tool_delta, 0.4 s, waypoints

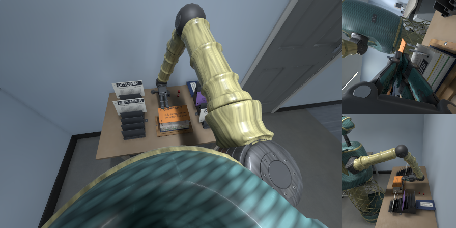R -40 599 494, 15 5 -99, -1 100 5, 2. Base. Head -30 54. Camera 1477, 0 81 59, 100 0 0

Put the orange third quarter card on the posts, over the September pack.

R499520500500500500498 B500500500
